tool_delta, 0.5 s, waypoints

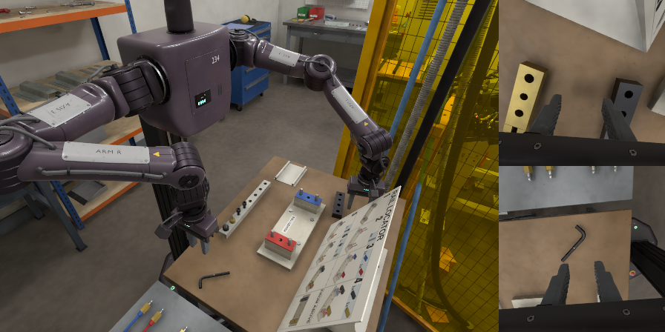R -134 614 451, 1 100 1, -85 0 53, 32. L 392 720 692, 0 100 0, -96 0 27, 52. Base. Camera 772, 0 61 79, 100 0 0

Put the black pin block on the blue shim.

R499501499 L464560496500500510500 B500500500
